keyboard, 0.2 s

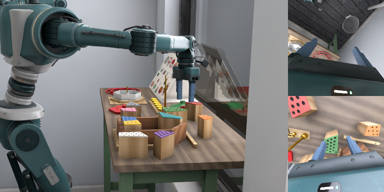R 166 344 1669, 1 100 -4, 55 -4 -83, 63. L -427 200 2281, 0 100 0, -50 0 87, 110. Base. Camera 1305, 0 20 98, 100 -1 0

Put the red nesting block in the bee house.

R> d14 w26 e19
